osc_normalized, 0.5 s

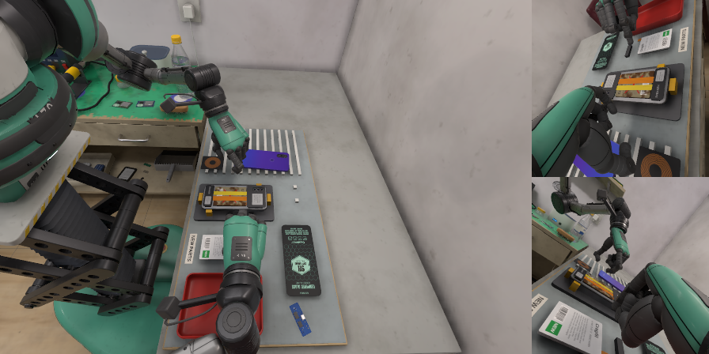R 432 -72 71, -1 63 -77, 1 77 63, 0, tips 21 44 81, 17 47 124, 6 44 74, -10 40 66, -22 38 60. L 396 120 60, -1 0 -100, -64 77 1, 30, tips 16 -16 107, 16 -78 108, 7 -43 74, -10 -40 66, -22 -39 60. Base. Camera 457 -335 538, 6 65 -75, 100 -2 6

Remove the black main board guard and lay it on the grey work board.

[0.000, 0.000, 0.000, 0.000, 0.000, 0.000, 1.00, 0.000, 0.000, 0.000, 0.000, 0.000, 0.000, 0.000, 0.000, 0.000, 0.000, 0.000, 0.000, 0.000, 0.000, 0.000, 0.184, -0.161, -0.001, 0.006, -0.004, 0.540, 0.37, 0.000, 0.000, 0.000, 0.000, 0.000, 0.000, 0.000, 0.000, 0.000, 0.000, 0.000, 0.000, 0.000, 0.000, 0.000, 0.000, 0.000, 0.000]
